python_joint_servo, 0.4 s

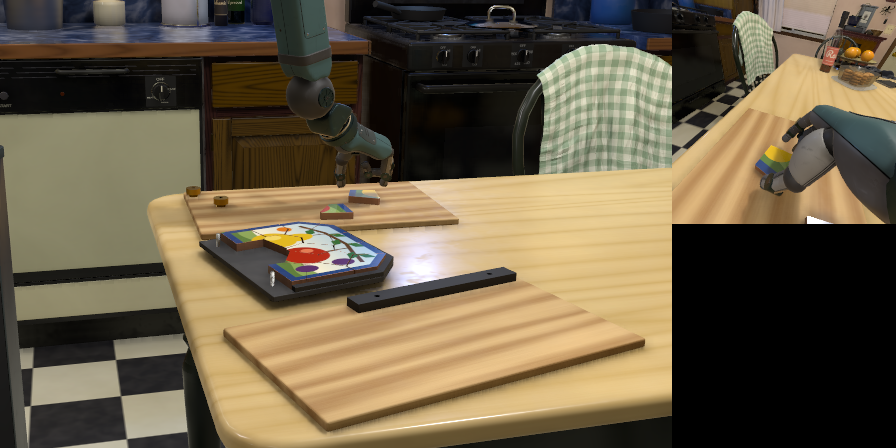R joints -44 93 76 -35 45, 472 443 794, -9 50 -86, 99 17 0, 40, tips 15 9 125, 15 84 126, 6 44 74. Torso joints 877. Base. Camera 409 -1138 1198, 1 96 -29, 100 0 2
arm.servo_j([-0.764, 1.621, 1.322, -0.614, 0.779])
arm.gripper.move(0.040)
arm.move_thumb(0.015, 0.009, 0.125)
arm.move_index(0.015, 0.084, 0.126)
arm.move_middle(0.006, 0.044, 0.074)
torso.move(0.877)
base.move(0.000, 0.000, 0.000)

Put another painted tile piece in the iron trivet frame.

arm.servo_j([-0.760, 1.652, 1.297, -0.637, 0.811])
